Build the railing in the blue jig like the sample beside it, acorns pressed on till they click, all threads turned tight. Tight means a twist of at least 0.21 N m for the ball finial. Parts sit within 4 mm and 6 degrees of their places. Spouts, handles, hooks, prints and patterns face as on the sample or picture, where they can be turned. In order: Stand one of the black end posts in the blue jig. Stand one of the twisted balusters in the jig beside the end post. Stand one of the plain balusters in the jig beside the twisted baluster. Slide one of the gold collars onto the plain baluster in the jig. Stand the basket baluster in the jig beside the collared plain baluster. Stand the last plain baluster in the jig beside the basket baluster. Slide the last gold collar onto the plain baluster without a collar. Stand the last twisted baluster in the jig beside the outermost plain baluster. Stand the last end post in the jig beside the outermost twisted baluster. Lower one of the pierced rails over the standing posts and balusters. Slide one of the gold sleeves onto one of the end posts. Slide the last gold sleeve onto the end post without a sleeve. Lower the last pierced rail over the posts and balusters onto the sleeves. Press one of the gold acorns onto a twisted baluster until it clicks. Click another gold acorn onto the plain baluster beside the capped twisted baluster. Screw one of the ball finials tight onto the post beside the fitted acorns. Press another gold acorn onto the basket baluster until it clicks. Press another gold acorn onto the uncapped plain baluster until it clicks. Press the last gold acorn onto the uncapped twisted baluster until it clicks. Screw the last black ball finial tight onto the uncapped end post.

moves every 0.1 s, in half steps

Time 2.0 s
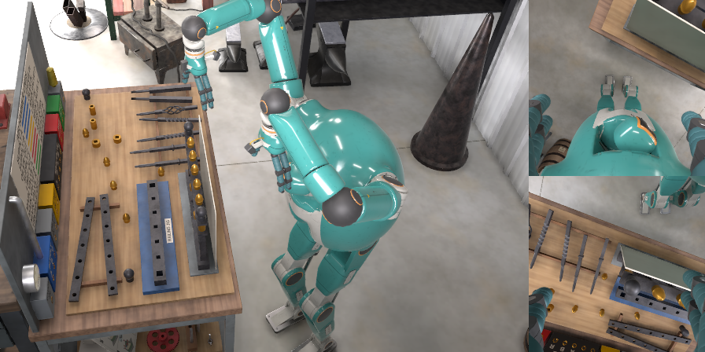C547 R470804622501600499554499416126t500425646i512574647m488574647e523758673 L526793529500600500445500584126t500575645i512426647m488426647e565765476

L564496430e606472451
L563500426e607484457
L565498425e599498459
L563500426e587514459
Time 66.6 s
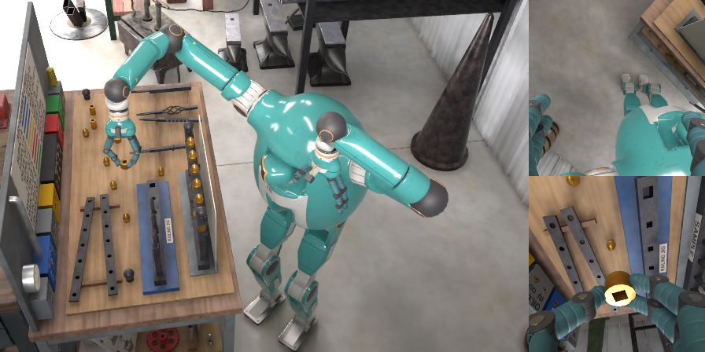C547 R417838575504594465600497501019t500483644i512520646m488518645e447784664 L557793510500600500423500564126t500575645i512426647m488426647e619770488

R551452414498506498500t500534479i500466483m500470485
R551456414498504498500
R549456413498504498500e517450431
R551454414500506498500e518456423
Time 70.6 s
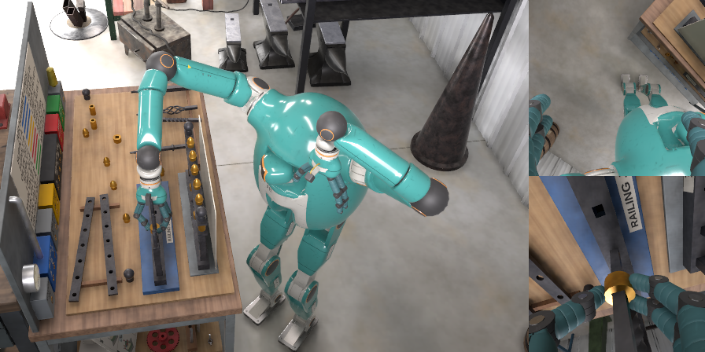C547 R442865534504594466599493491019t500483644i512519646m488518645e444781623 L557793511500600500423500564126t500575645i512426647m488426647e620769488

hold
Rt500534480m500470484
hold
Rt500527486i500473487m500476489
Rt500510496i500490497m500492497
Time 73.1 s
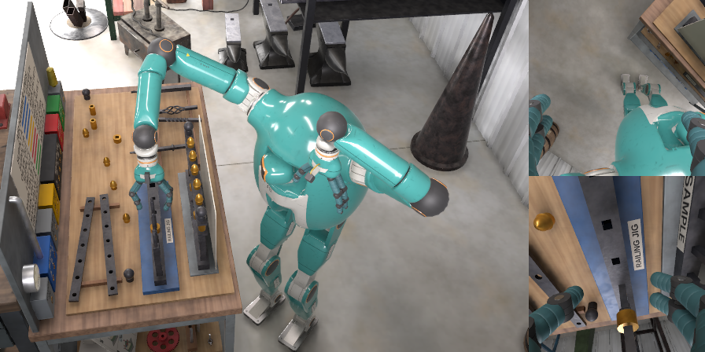C547 R439863557508594467600493506067t500457645i512541646m488541647e442783643 L557793511500600500423500564126t500575645i512426647m488426647e619769488

R482494605500464502500
R482496607500462500500
R480496609500462500500
R480496607502462500500
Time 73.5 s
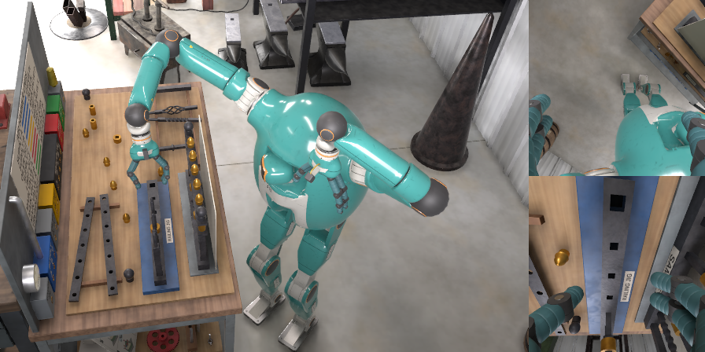C547 R435862580516594469594495534067t500457645i512541646m488541647e445790666 L557793511500600500423500564126t500575645i512426647m488426647e619769488

R480496605502462502500
R480496607500460502500
R480496609500460502500
R482496607502462500500
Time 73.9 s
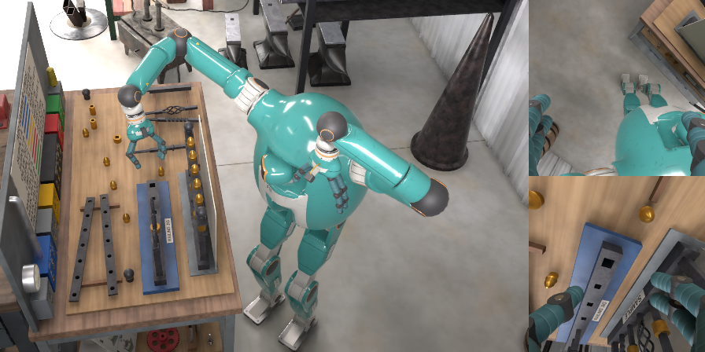C547 R431861604523594474580496560067t500457645i512541646m488541647e451800683 L557793511500600500423500564126t500575645i512426647m488426647e620769488

R486498605502462500500
R492502606500460502500
R500508604500462502500e541532547
R508514607502462502500e543526543
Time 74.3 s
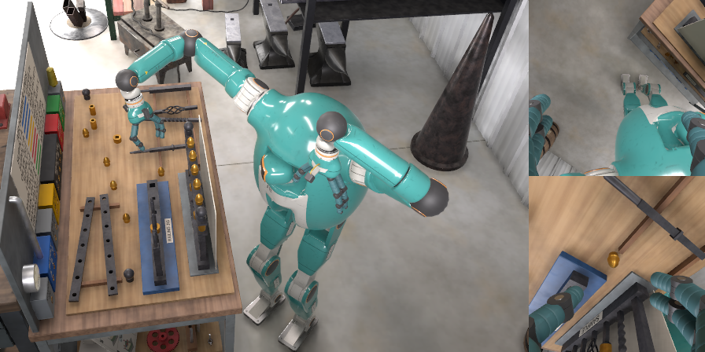C547 R429861624528594480563498578067t500457645i512541646m488541647e460808694 L557793511500600500423500564126t500575645i512426647m488426647e619769488

R514518605502460500500
R516518604500460500500
R516518606500462502500
R516518604502462502500
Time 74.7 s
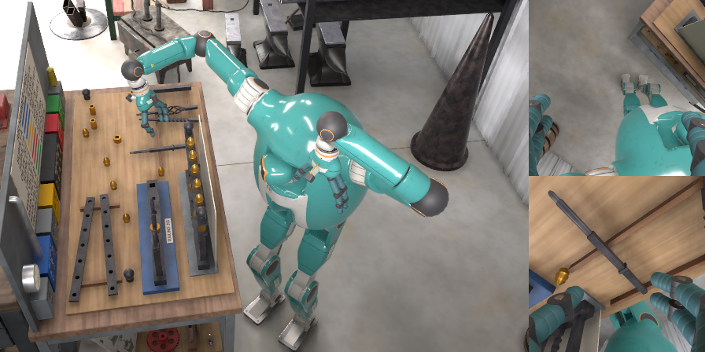C547 R433866650531594489534499594067t500457645i512541646m488541647e470815703 L557793511500600500423500564126t500575645i512426647m488426647e619769488

R516518606502460500500
R516518604500462500500
R518518604500462500500e552506526
R518518606500460500500
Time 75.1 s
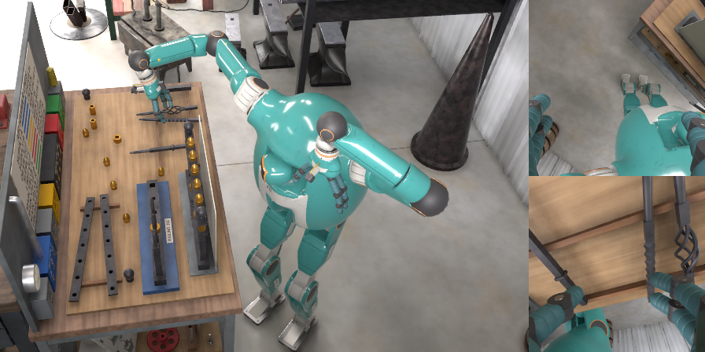C547 R436869670532595497510500600067t500457645i512541646m488541647e482819710 L557793511500600500423500564126t500575645i512426647m488426647e619769488

R518520604500460502500
R516520600500464502500
R514522585500468500500
R511522565502474500500
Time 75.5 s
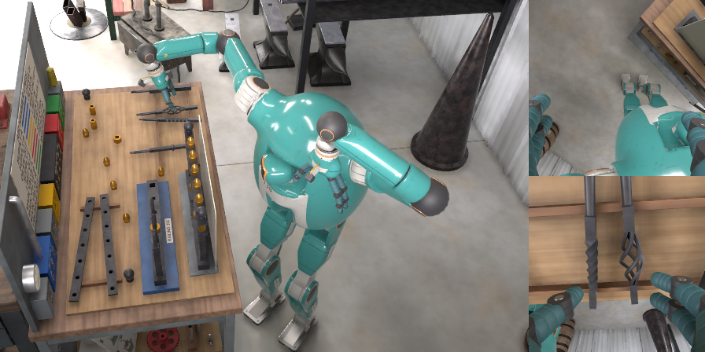C547 R440874694531595506480500598067t500457645i512541646m488541647e492820713 L557793511500600500423500564126t500575645i512426647m488426647e620769488

R507520539502484500500
R503514518
R500508506500498500500
hold
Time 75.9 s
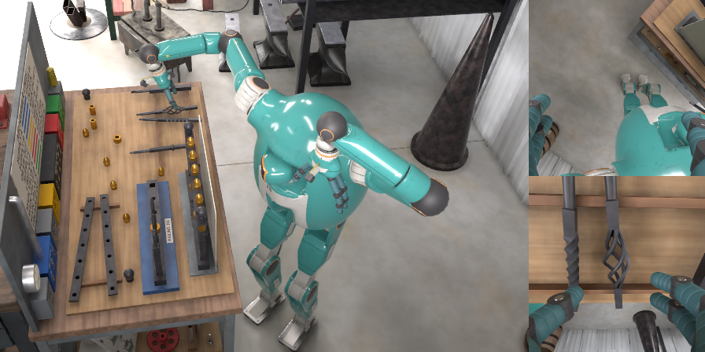C547 R440877698530595508475500597067t500457645i512541646m488541647e494820714 L557793511500600500423500564126t500575645i512426647m488426647e620769488

hold
hold
R496524498t500508500i500492500m500492500
R492548497t500512500i500488500m500488500
R494554498t500512500i500488500m500488500
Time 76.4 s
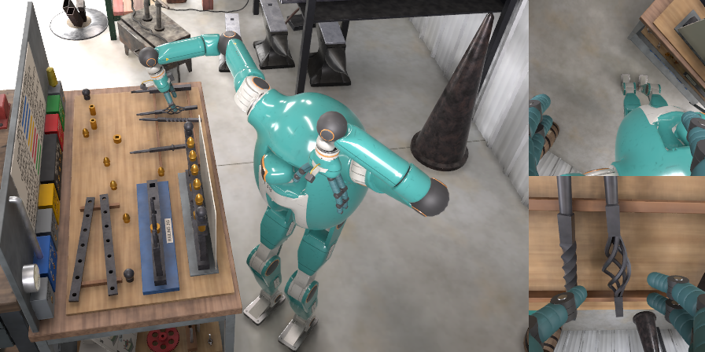C547 R439882697530595508475500597055t500463646i512536646m488536647e493822714 L558793511500600500423500564126t500575645i512426647m488426647e620769488

R498546500t500512500i500488500m500488500
R500532500t500512500i500488500m500488500
R500518500500500502500t500502500i500499500m500499500
Rt500512496i500491498m500490497
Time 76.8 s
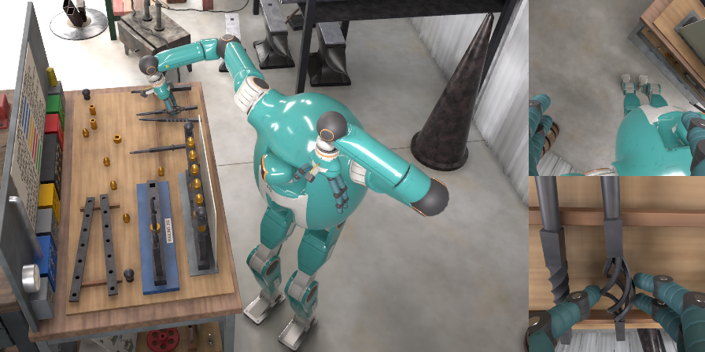C547 R439890697530595508475500597032t500476646i512524647m488524647e493825713 L557793511500600500423500564126t500575645i512426647m488426647e620769488

Rt500527487i500479492m500479492
Rt500542475i500466485m500465484
Rt500542473i500465483m500464482
Ri500465483m500464482
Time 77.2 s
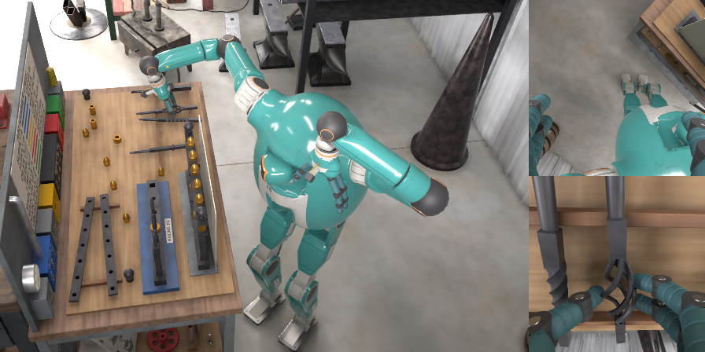C547 R439890697530595508475500597025t500480643i512522646m488523646e493825713 L557793511500600500423500564126t500575645i512426647m488426647e620769488

Rt500539475m500463482
Ri500464482
R500496500
R500488500
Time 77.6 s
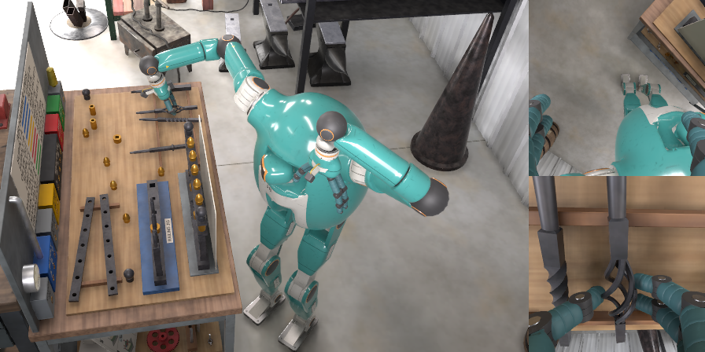C547 R439890697530595508475500597025t500480643i512522646m488523646e493825713 L557793511500600500423500564126t500575645i512426647m488426647e620769488

R500478500
R500462500
R500446498
R500444498
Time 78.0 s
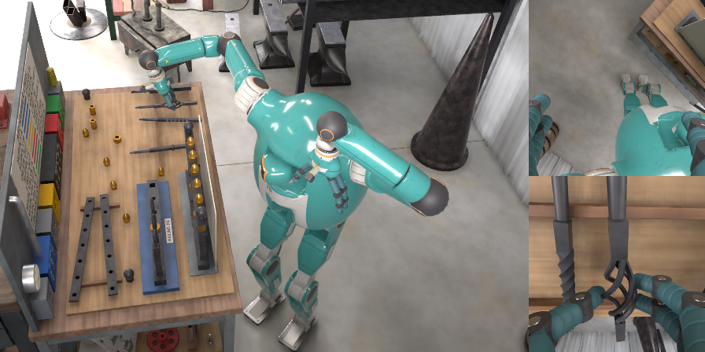C547 R439882697530595508475500597025t500480643i512522646m488523646e493822714 L557793511500600500423500564126t500575645i512426647m488426647e620769488

R500454500
R500472500
hold
hold
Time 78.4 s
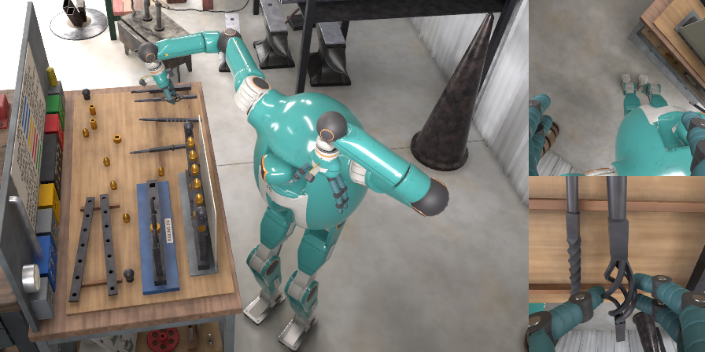C547 R439876697530595508475500597025t500480643i512522646m488523646e494819714 L557793511500600500423500564126t500575645i512426647m488426647e620769488

hold
R495496488498496502500
R490492471494492504500
R482484446490484505500
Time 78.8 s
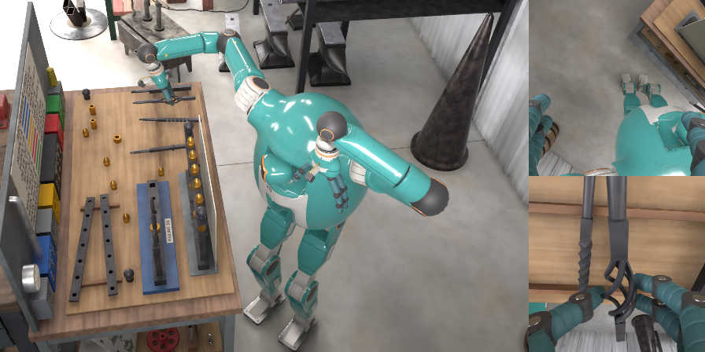C547 R438875693528596506471503596025t500480643i512522646m488523646e493820714 L557793511500600500423500564126t500575645i512426647m488426647e620769488

R475480428485478507500
R471476413481474509500
R469474405479470510500t500538477
R467472401477470512500
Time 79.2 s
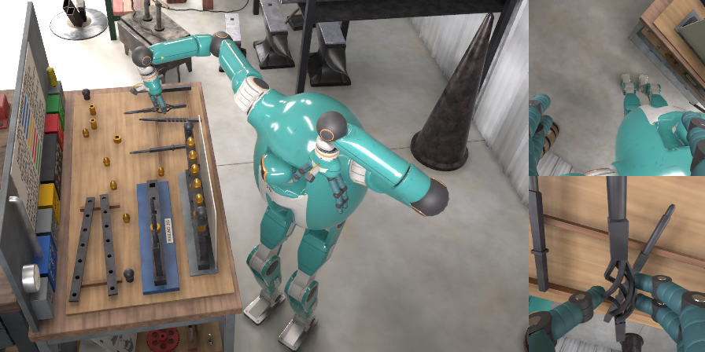C547 R431869673521598497451513586025t500480643i512522646m488523646e485821711 L557793511500600500423500564126t500575645i512426647m488426647e620769488

R467474401477470512500
R469474403479470510500
R467474401479470510500
R467474403477470510500
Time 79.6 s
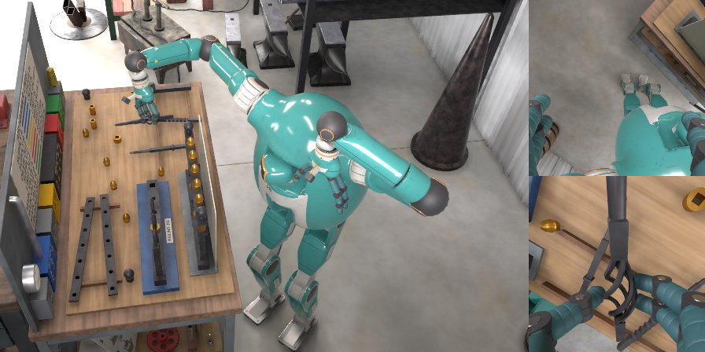C547 R424864652514598486432520570025t500480643i512522646m488523646e475822706 L557793511500600500423500564126t500575645i512426647m488426647e620769488

R467474403477470510500
R467474403479470510500
R467474403479470510500
R469474405479472512500
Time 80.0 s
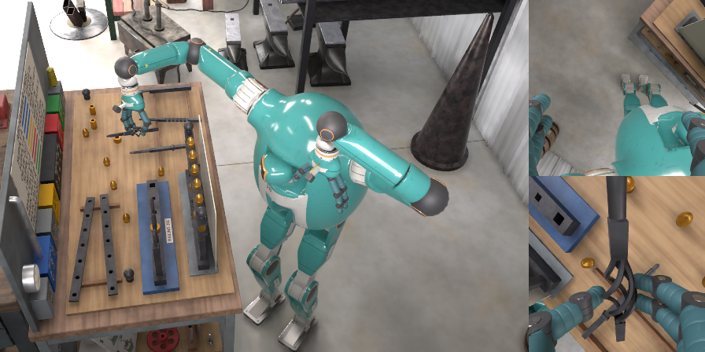C547 R417858630512596473416524549025t500480643i512522646m488523646e463820698 L557793511500600500423500564126t500575645i512426647m488426647e620769488

R467472403477472512500
R467472403477470510500
R469474403479470510500e459456455
R473478404477472512500
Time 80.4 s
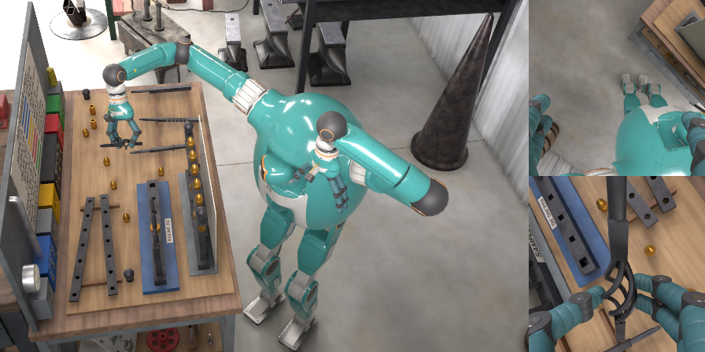C547 R410853608512591461406523525025t500480643i512522646m488523646e453813688 L557793511500600500423500564126t500575645i512426647m488426647e619769488

R481482406475474512500
R497486409471480514500
R513496413469486514500
R527504414465488511500
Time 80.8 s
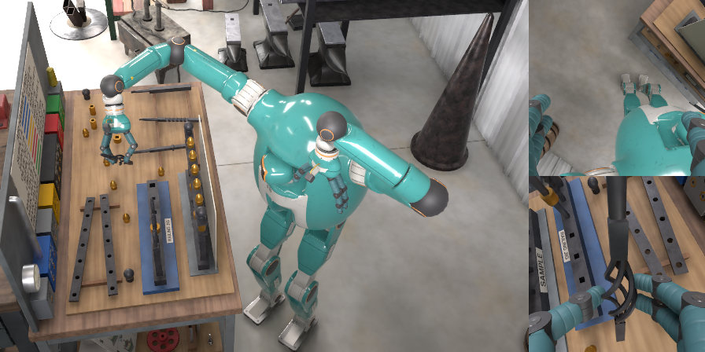C547 R411850588510582443402517507025t500480643i512522646m488523646e448809682 L557793511500600500423500564126t500575645i512426647m488426647e619769488

R533506412463490511500e496510498
R535506414463492511500t500538478i500464481m500463481
R537506415463492511500
R542510417463492511500
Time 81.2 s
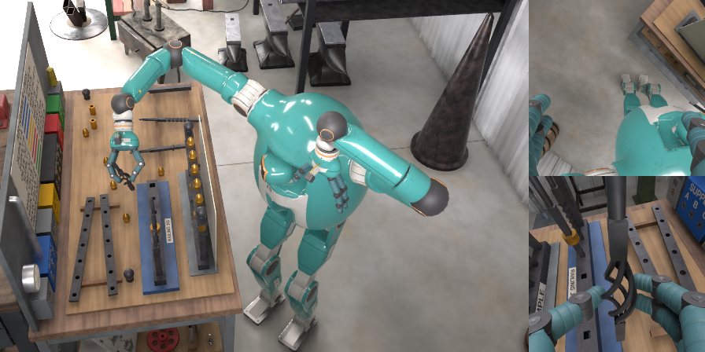C547 R418851569508564424400509497025t500480643i512522646m488523646e447810681 L557793511500600500423500564126t500575645i512426647m488426647e619769488

R550510422463492511500
R558510428461492509500
R561512436463492507500
R556518448469494506500
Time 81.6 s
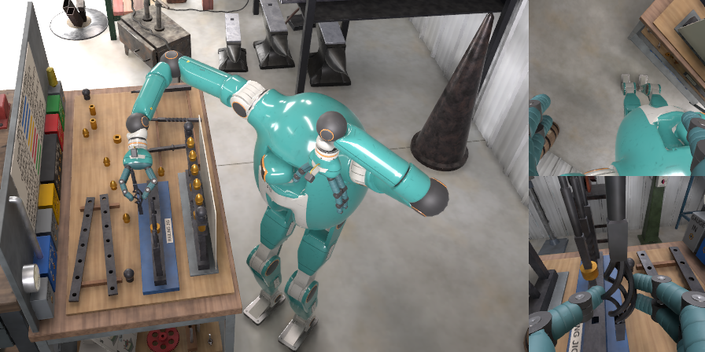C547 R430853554509543410401500490025t500480643i512522645m488522646e445820678 L557793511500600500423500564126t500575645i512426647m488426647e619769488

R547522459476494504500
R530520476484496503500
R513516491
R504508498
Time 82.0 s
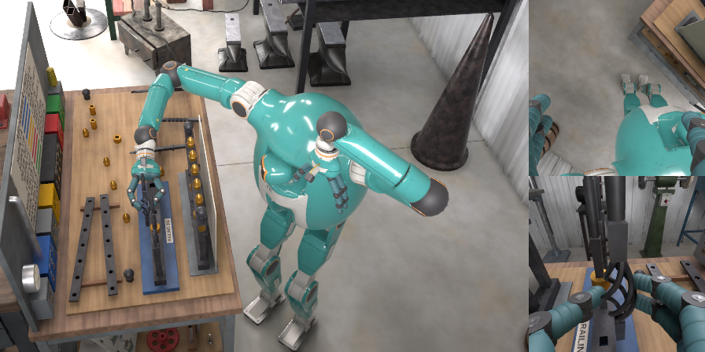C547 R435857549510534407401498488025t500480643i512521645m488522646e445830677 L557793511500600500423500564126t500575645i512426647m488426647e619769488

hold
R502500500
hold
R502500500e498490500
R510500501502504500500
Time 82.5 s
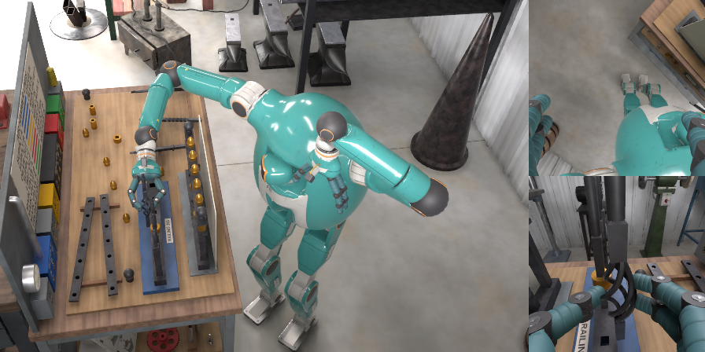C547 R436857549510534407401498488025t500480643i512521645m488522646e444830677 L557793511500600500423500564126t500575645i512426647m488426647e619769488

R522500500502508498500
R535500495502506498500
R528500500504508498500
R510502507502508498500
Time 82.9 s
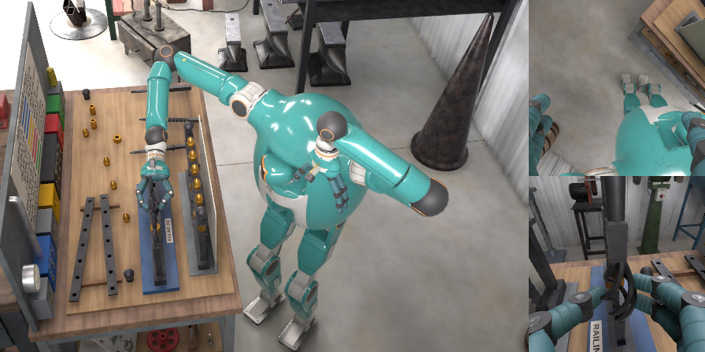C547 R441858549504537407400499495025t500480643i512521645m488522646e442810673 L557793511500600500423500564126t500575645i512426647m488426647e619769488

R498504506
R500512502
R500514500
R500516498
